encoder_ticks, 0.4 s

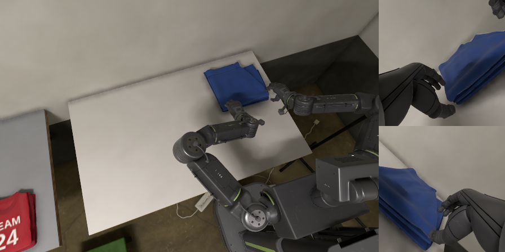R joints 104 52 -106 125 35 -63 85, 548 -137 126, 35 5 -94, 93 12 35, 38, tips 13 14 104, 17 64 105, 3 64 105, -11 64 102, -23 66 92. L joints 112 33 -116 125 38 -73 105, 523 64 111, 32 -2 -95, -95 4 -32, 40, tips 12 -13 105, 18 -65 105, 3 -65 105, -11 -66 102, -23 -68 92. Torso joints 601. Base. Camera 107 428 1080, 38 -13 -92, -30 -96 1
3230,2636,837,3472,2449,1327,3012,38,13,14,104,17,64,105,3,64,105,-11,64,102,-23,66,92,3324,2421,725,3471,2486,1215,3247,40,12,-13,105,18,-65,105,3,-65,105,-11,-66,102,-23,-68,92,601,0,0,2048

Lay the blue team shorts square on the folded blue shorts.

3316,2617,874,3413,2700,1310,2872,38,13,14,104,17,65,106,3,64,105,-11,65,103,-24,65,92,3397,2433,780,3423,2710,1253,3107,40,12,-12,105,18,-65,105,3,-66,105,-11,-66,102,-23,-67,92,601,0,0,2048
